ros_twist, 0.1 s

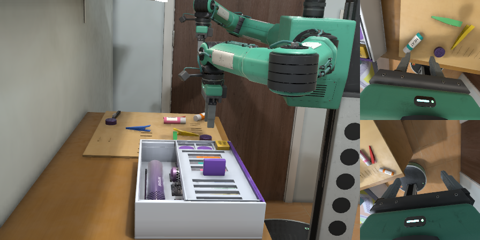R 458 -252 242, 1 0 -100, 0 -100 0, 110. L 382 303 102, 0 -2 -100, 20 -98 2, 52. Base. Camera 338 1508 448, 11 -95 -28, -99 -12 5

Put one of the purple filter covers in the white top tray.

right_twist: {linear: {x: 0.000, y: -0.005, z: -0.001}, angular: {x: 0.00, y: 0.00, z: 0.00}}
right_gripper: {position: 0.110}
left_twist: {linear: {x: 0.019, y: -0.218, z: -0.026}, angular: {x: 0.08, y: 0.02, z: 0.00}}
left_gripper: {position: 0.052}
cmd_vel: {linear: {x: 0.000, y: 0.000}, angular: {z: 0.00}}
